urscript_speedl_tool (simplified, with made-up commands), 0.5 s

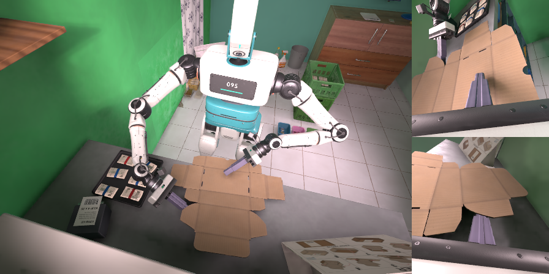R -52 844 330, 78 45 -44, -40 -20 -90, 0. L 113 857 527, -80 51 -33, 0 55 84, 0. Base. Camera 878, 1 75 66, 100 -2 0

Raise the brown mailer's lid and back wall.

right: speedl(in_tool([0.136, -0.072, -0.085, 0.00, 0.00, 0.00]), a=5)
right: rq_move(255)
left: speedl(in_tool([0.000, 0.000, 0.000, 0.00, 0.00, 0.00]), a=5)
left: rq_move(254)
set_base([0.000, 0.000, 0.000])
